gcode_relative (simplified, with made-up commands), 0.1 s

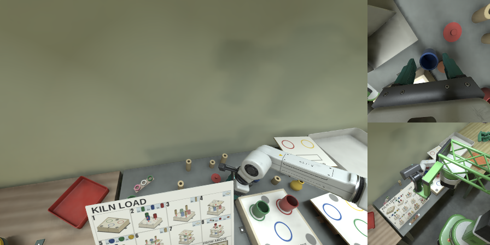R 705 -115 838, 9 15 -98, 87 -50 0, 66. Base. Camera 522 169 1482, 71 -23 -67, -31 -95 0

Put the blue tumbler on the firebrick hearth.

G91 G1 X0.1 Y-0.6 Z-6.9 A0.0 B0.0 C0.0 S40.6
